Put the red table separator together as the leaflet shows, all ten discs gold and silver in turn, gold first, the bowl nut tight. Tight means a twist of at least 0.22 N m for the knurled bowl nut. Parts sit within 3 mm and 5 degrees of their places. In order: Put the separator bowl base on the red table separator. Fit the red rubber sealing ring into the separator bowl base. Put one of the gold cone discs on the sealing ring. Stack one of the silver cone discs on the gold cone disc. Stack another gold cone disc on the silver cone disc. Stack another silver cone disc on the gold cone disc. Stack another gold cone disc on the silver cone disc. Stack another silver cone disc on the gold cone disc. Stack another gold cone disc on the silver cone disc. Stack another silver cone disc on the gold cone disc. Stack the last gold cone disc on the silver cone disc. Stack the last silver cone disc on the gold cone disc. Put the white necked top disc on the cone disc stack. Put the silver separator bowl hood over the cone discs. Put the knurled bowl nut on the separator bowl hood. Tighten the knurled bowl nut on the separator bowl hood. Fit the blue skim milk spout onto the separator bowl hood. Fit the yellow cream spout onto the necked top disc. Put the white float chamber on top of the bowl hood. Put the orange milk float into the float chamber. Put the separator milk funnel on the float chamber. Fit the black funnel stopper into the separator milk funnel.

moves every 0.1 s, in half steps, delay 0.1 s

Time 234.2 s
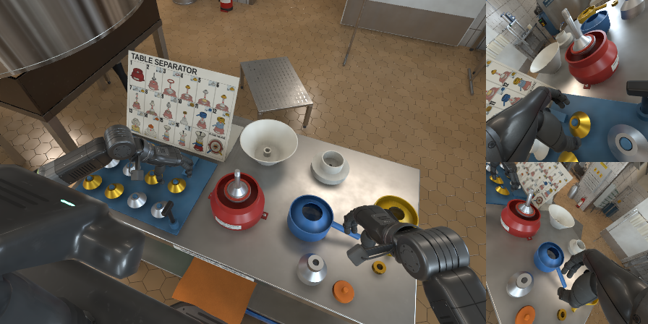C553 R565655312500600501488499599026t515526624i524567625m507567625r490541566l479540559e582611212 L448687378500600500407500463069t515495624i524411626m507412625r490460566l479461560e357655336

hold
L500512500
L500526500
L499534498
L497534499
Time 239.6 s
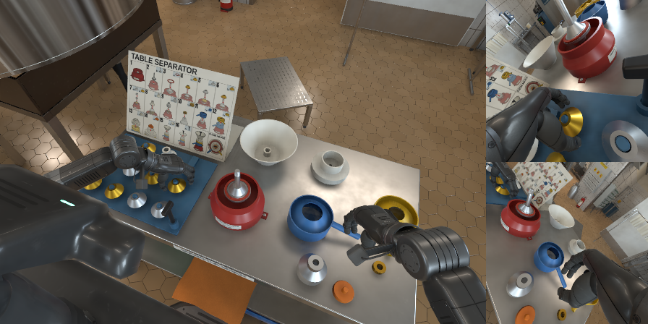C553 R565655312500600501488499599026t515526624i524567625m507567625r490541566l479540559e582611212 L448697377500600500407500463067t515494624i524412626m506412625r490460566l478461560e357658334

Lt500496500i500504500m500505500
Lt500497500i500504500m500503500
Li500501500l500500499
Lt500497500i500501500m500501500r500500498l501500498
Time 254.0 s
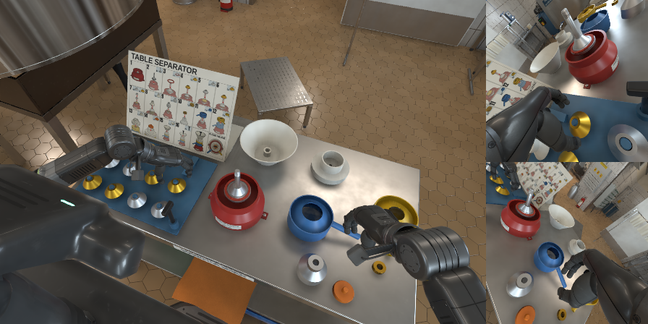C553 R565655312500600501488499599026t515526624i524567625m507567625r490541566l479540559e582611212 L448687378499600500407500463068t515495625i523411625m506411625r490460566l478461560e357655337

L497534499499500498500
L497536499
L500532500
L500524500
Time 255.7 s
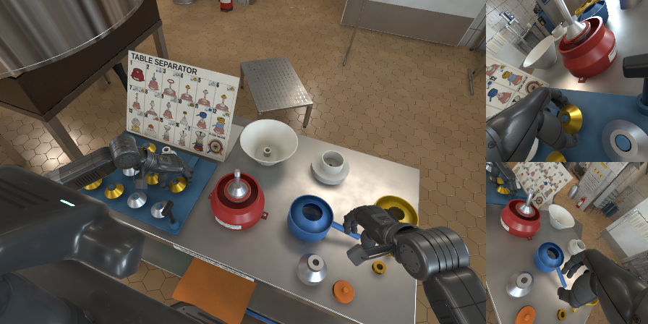C553 R565655312500600501488499599026t515526624i524567625m507567625r490541566l479540559e582611212 L448697378500600500407500463054t515488625i523418625m506419625r490460565l479461558e357658334

Lt500499500i500501500m500499500r500500501l500500501
hold
hold
Lt500506500i500494500m500494500
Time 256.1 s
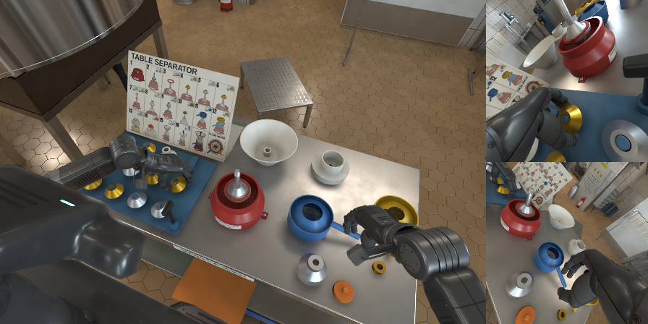C553 R565655312500600501488499599026t515526624i524567625m507567625r490541566l479540559e582611212 L448697378500600500407500463053t515487625i523419626m506419625r490460566l479461560e357658334

Lt500508500i500492500m500492500
Lm500494500
hold
hold
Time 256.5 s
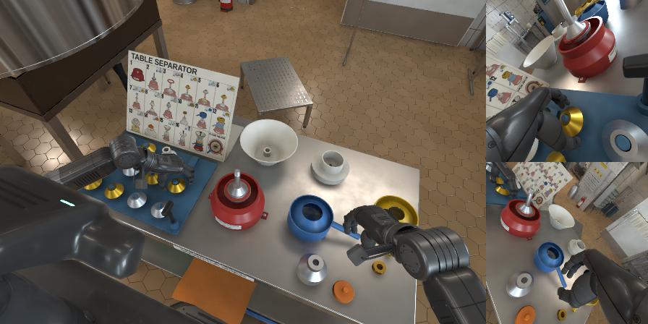C553 R565655312500600501488499599026t515526624i524567625m507567625r490541566l479540559e582611212 L448697378500600500407500463069t515495625i523411626m506411625r490460566l479461560e357658334

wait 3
L500476500
L500456500
L498450501
L497460499
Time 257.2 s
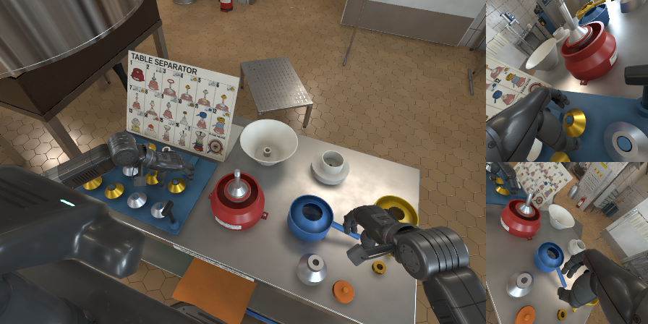C553 R565655312500600501488499599026t515526624i524567625m507567625r490541566l479540559e582611212 L448693378500600500407500462069t515495625i523411626m506411625r490460566l479461560e357657335

L498474501
hold
hold
hold
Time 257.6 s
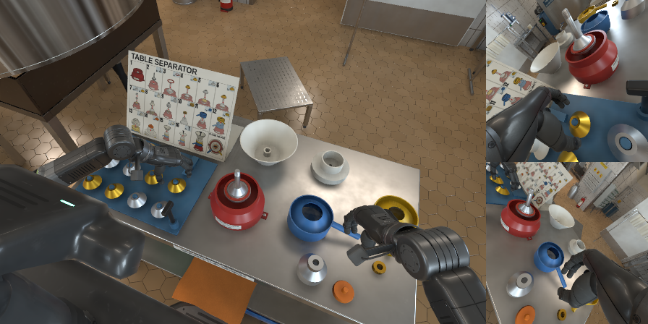C553 R565655312500600501488499599026t515526624i524567625m507567625r490541566l479540559e582611212 L448687378500600500407500462069t515495625i523411626m506411625r490460566l479461560e357655336

L500512500
L500524500
L500534500
L498536501
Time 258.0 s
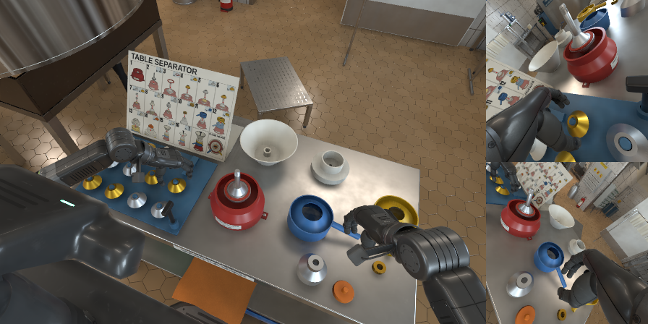C553 R565655312500600501488499599026t515526624i524567625m507567625r490541566l479540559e582611212 L448691378500600500407500463069t515495625i523411626m506411625r490460566l479461560e357656336

L499532498
L499524498
L500514500
hold
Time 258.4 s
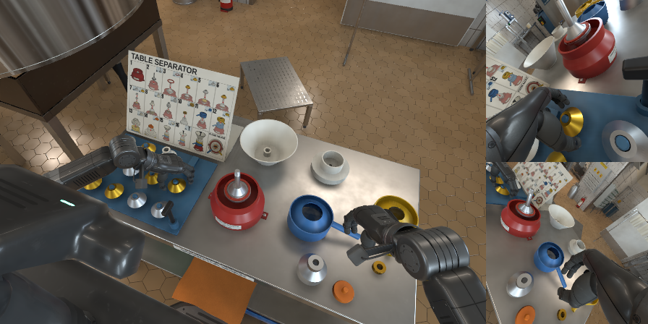C553 R565655312500600501488499599026t515526624i524567625m507567625r490541566l479540559e582611212 L448697378500600500407500463069t515495625i523411626m506411625r490460566l479461560e357658334

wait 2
Lt500496500i500504500m500505500
hold
L498498501t500496500i500504500m500505500
Lt500496500i500504500m500504500
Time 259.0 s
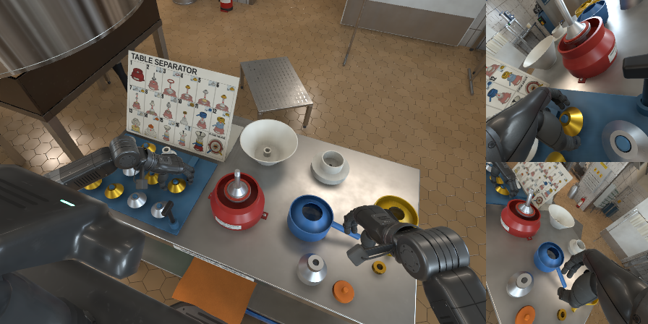C553 R565655312500600501488499599026t515526624i524567625m507567625r490541566l479540559e582611212 L448697378500600500407500463064t515493625i523414626m506414625r490460566l479461560e357658334

hold
Lt500501500i501500500m500501500
Lt500498500i500501500m500502500r500500499l500500499
Lt500499500i500501500m501500500r500500501l500500501
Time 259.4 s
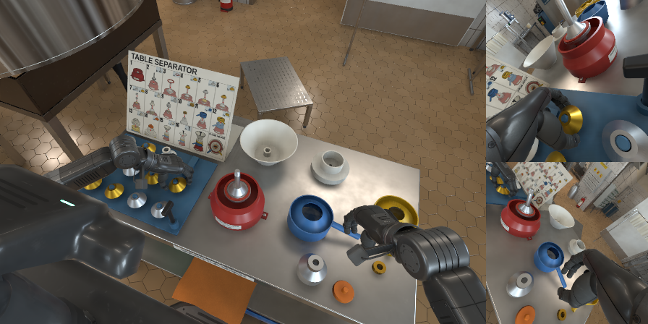C553 R565655312500600501488499599026t515526624i524567625m507567625r490541566l479540559e582611212 L448697378500600500407500463056t515490625i523418626m506419625r490460566l479461560e357658334

Lt500498500m500501500r500499500l501500500
Lt500498500i500502500r500500499l500500499
Li500501500m500499500r499500500l500500499
Lt500499500i500499500m500499500r500500501l500500501
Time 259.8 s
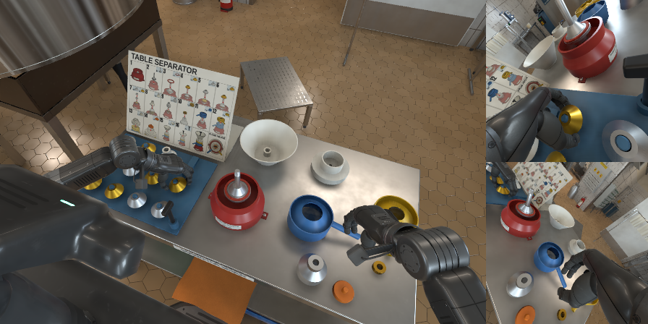C553 R565655312500600501488499599026t515526624i524567625m507567625r490541566l479540559e582611212 L448697378500600500407500463055t515489625i524419626m507420625r490460566l479461560e357658334

Li500499500r500500501l500500501
hold
hold
Lt500506500i500494500m500494500
Lt500507500i500493500m500492500
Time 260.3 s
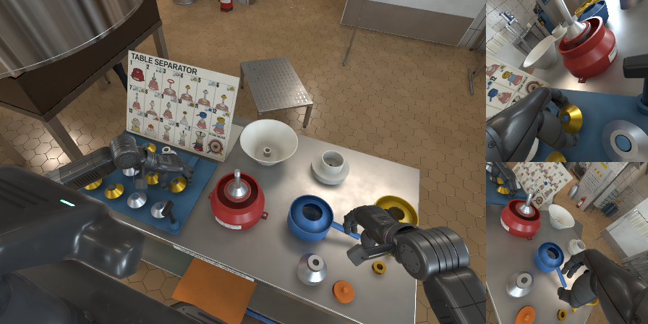C553 R565655312500600501488499599026t515526624i524567625m507567625r490541566l479540559e582611212 L448697378500600500407500463054t515488625i524419626m506419625r490460566l478461560e357658334

Lm500494500
hold
Li500499500
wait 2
L499476498
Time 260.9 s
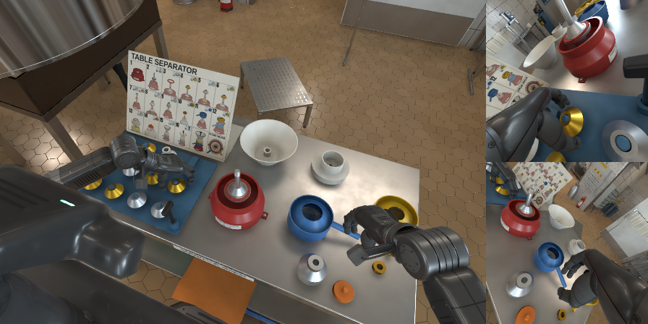C553 R565655312500600501488499599026t515526624i524567625m507567625r490541566l479540559e582611212 L448697378500600500407500463068t515495625i524412626m507411625r490460566l478461560e357658334

L499456498
L498450501
L498458501
L498474501
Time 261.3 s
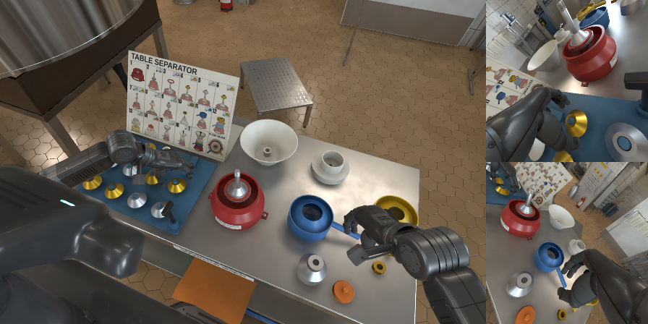C553 R565655312500600501488499599026t515526624i524567625m507567625r490541566l479540559e582611212 L448691377500600500407500463068t515495625i524411626m507411625r490460566l478461560e357656335

L500490500
hold
L500498500500502500500
hold
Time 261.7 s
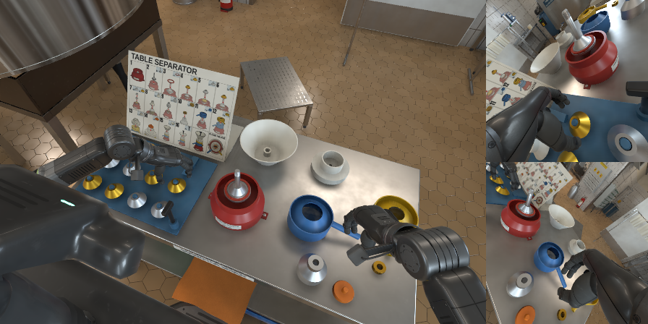C553 R565655312500600501488499599026t515526624i524567625m507567625r490541566l479540559e582611212 L448687377500600500407500463068t515495625i524411626m507411625r490460566l478461560e357655336

hold
L498512501
L498526501
L498536501500498500500
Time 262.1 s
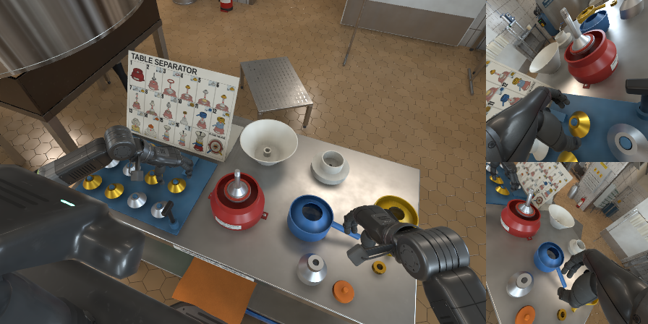C553 R565655312500600501488499599026t515526624i524567625m507567625r490541566l479540559e582611212 L448689378500600500407500463068t515495625i524411626m507411625r490460566l478461560e357655336

L498536501
L500532500
L499526498
hold
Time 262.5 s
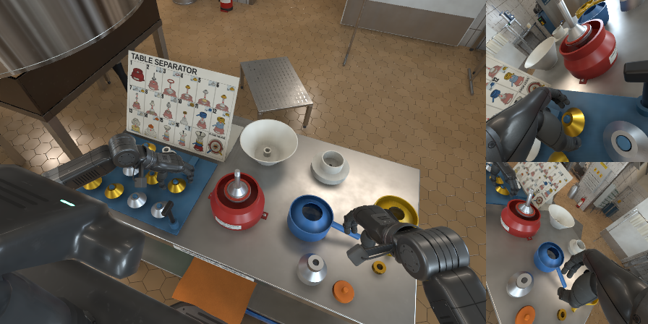C553 R565655312500600501488499599026t515526624i524567625m507567625r490541566l479540559e582611212 L448696378500600500407500463068t515495625i524411626m507411625r490460566l478461560e357657334

L498502501
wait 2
L500500500t500496500i500504500m500505500
hold
Li500504500m500505500
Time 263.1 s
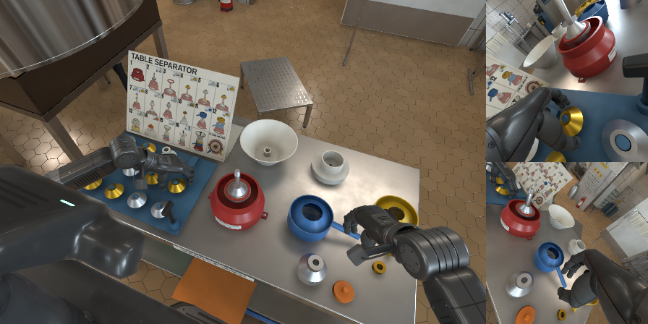C553 R565655312500600501488499599026t515526624i524567625m507567625r490541566l479540559e582611212 L448697378500600500407500462067t515494625i524412626m506413625r490460566l478461560e357658334

L501498502t500496500i500504500m500503500
hold
Lt500501500i500500499
Lt500498500i500501500m500502500r500500499l501500499
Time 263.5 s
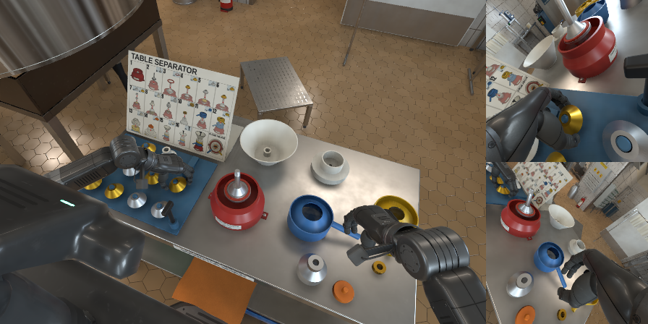C553 R565655312500600501488499599026t515526624i524567625m507567625r490541566l479540559e582611212 L448697378500600500407500462056t515489625i524418626m506418625r490460566l478461560e357658334

Lt500499500m500501500r500500499l501500500
Lt500498500m500501500l500500499
Lt500498500i500502500m500501500r500500498l500500499
Lt500499500i501500500m500499500r500500501l500500501
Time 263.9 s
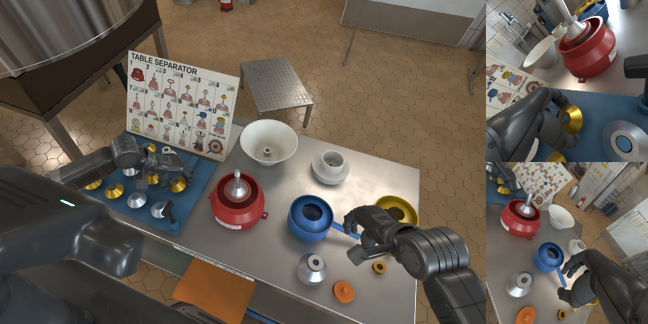C553 R565655312500600501488499599026t515526624i524567625m507567625r490541566l479540559e582611212 L448697378500600500407500463055t515489625i524419626m506419625r490460566l479461559e358658334

Li500499500m500499500r500500501l500500501
Li500499500
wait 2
Lt500506500i500494500m500494500
Lt500507500i500493500m500493500
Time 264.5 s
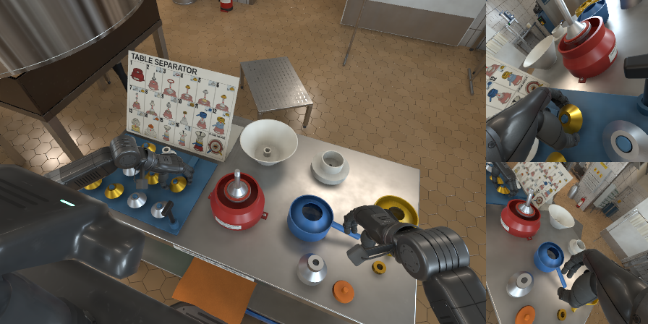C553 R565655312500600501488499599026t515526624i524567625m507567625r490541566l479540559e582611212 L448697378500600500407500463054t515488625i524418625m506419625r490460566l478461560e358658334

Lm500494500
hold
hold
hold
L497478499
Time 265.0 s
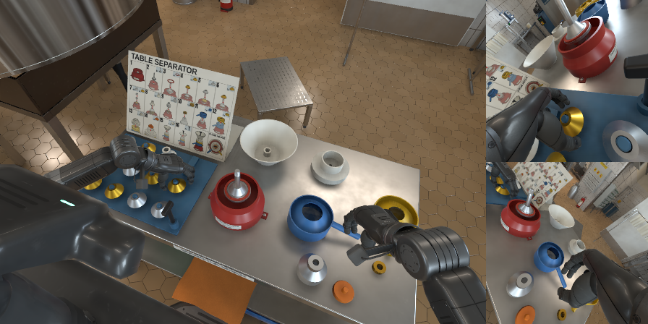C553 R565655312500600501488499599026t515526624i524567625m507567625r490541566l479540559e582611212 L448697378500600500407500462068t515495625i524412626m506411625r490460566l478461560e358658334

L497458499
L498450501
L499458498
L500474500
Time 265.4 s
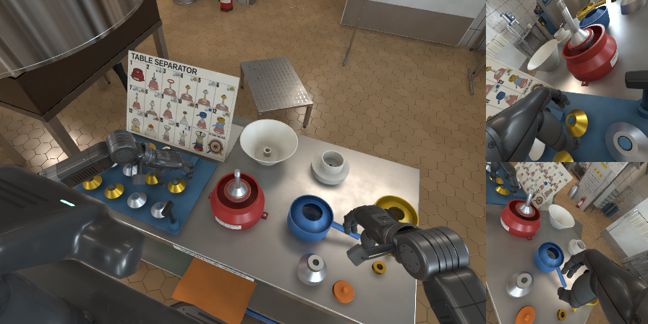C553 R565655312500600501488499599026t515526624i524567625m507567625r490541566l479540559e582611212 L448692378500600500407500462068t515495625i524412626m506411625r490460566l478461560e357656335

L498490501
hold
hold
L500512500
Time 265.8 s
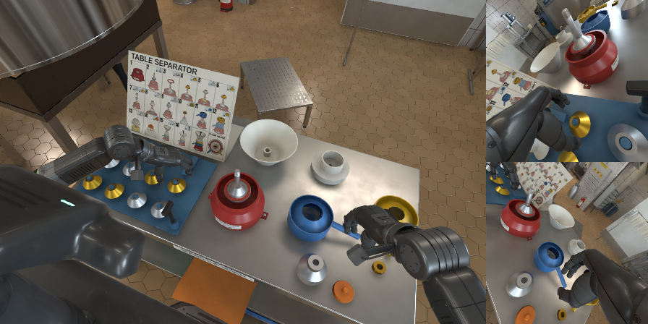C553 R565655312500600501488499599026t515526624i524567625m507567625r490541566l479540559e582611212 L448687378500600500407500462068t515495625i524412626m506411625r490460566l478461560e357655336

L500526500
L500534500
L498534501
L497532499
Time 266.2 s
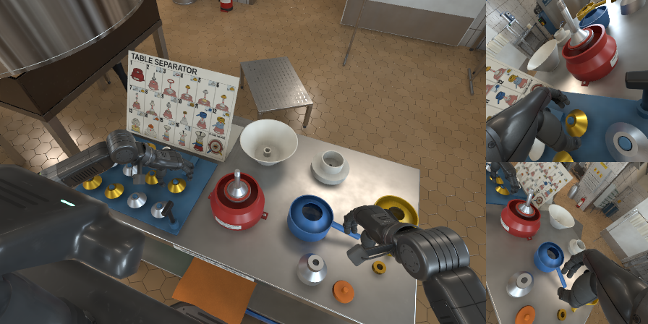C553 R565655312500600501488499599026t515526624i524567625m507567625r490541566l479540559e582611212 L448693378500600500407500462068t515495625i524412626m506411625r490460566l478461560e357656335

L499524498
L500514500
hold
hold
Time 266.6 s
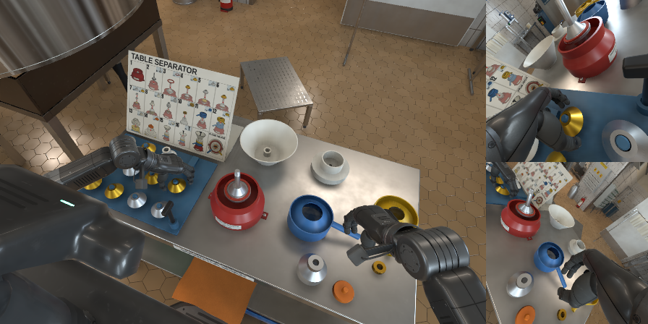C553 R565655312500600501488499599026t515526624i524567625m507567625r490541566l479540559e582611212 L448697378500600500407500463068t515495625i524412626m506411625r490460566l478461560e357658334

hold
Lt500496500i500504500m500505500
hold
Li500505500m500505500
Lt500497500i500504500m500504500
Lt500497500
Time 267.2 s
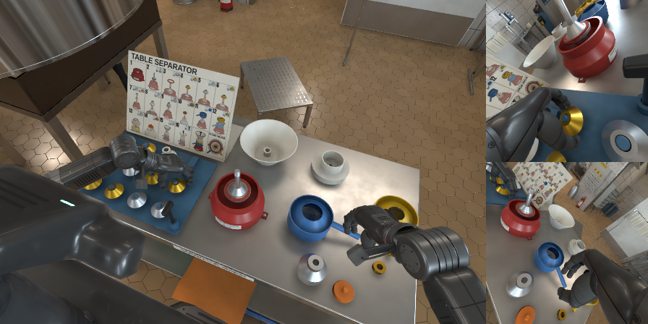C553 R565655312500600501488499599026t515526624i524567625m507567625r490541566l479540559e582611212 L448697378500600500407500463061t515492625i524416626m506416625r490460566l478461560e357658334

Lt500497500
Li500502500m500502500r500500499l501500499
Lt500498500r500500498l501500498
Lt500499500i500501500m500500499r500500501l501500500
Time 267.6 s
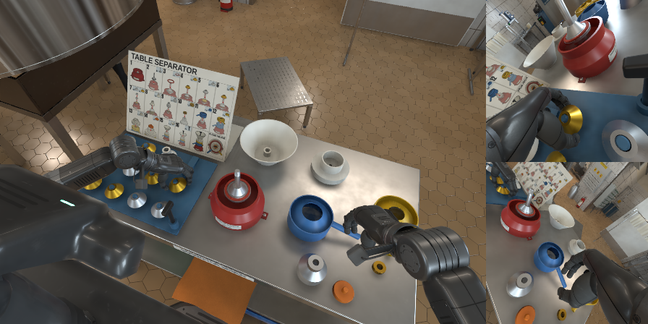C553 R565655312500600501488499599026t515526624i524567625m507567625r490541566l479540559e582611212 L448697378500600500407500463055t515489625i524419626m506419625r490460566l478461560e357658334

Li500499500m500499500r500500501l500500501
hold
hold
Lt500501500i500499500m500498500
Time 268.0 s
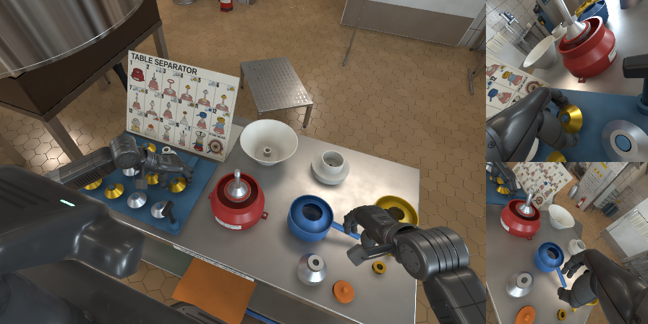C553 R565655312500600501488499599026t515526624i524567625m507567625r490541566l479540559e582611212 L448697378500600500407500462054t515488625i524419626m506419625r490460566l479461560e357658334

Lt500506500i500493500m500493500
Lt500507500i500493500m500493500
hold
hold
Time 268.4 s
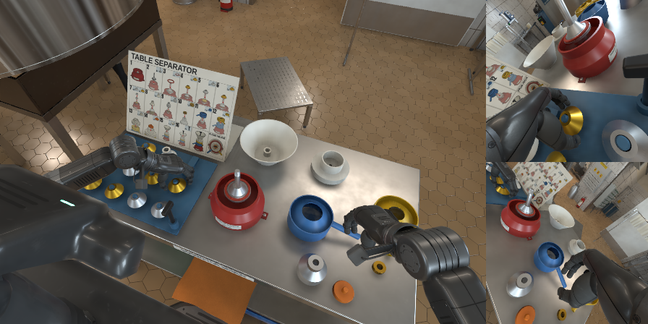C553 R565655312500600501488499599026t515526624i524567625m507567625r490541566l479540559e582611212 L448697378500600500407500462065t515493625i524413626m506413625r490460566l479461560e357658334

hold
hold
L500478500
L500456500
L498450501
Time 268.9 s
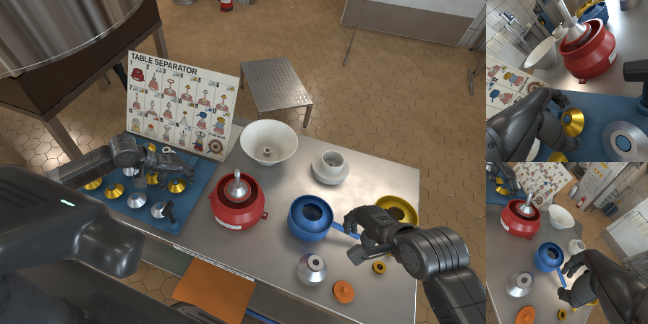C553 R565655312500600501488499599026t515526624i524567625m507567625r490541566l479540559e582611212 L448696378500600500407500463069t515495625i524412626m506412625r490460566l479461560e357658334

L497458499
L498474501
hold
hold
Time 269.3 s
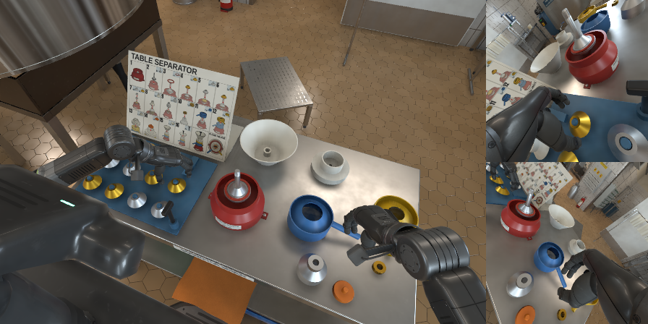C553 R565655312500600501488499599026t515526624i524567625m507567625r490541566l479540559e582611212 L448687378500600500407500462069t515495625i524412626m506412625r490460566l479461560e357655336

hold
L500512500
L499524498
L499534498
L498536501
